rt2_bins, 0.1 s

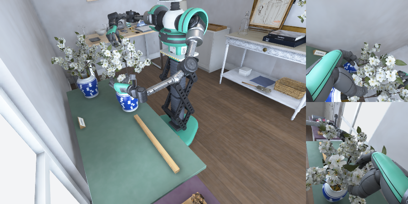R 421 -124 1256, -6 33 -94, 73 66 19, 51, tips 16 13 124, 24 76 126, 6 83 125, -9 40 61, -21 40 55. L 555 191 1170, -35 -93 11, -92 36 12, 68, tips 15 -5 125, 24 -89 125, 6 -89 125, -10 -40 66, -21 -39 59. Base. Camera 786 1019 1591, -37 -71 -60, -85 52 -9

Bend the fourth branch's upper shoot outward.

0 134 122 125 131 130 129 158 128 128 128 128 128 128 128 128 128 128 128 128 128 128 128 130 125 133 135 116 124 74 128 128 128 128 128 128 128 128 128 128 128 128 128 128 128 128 128 128
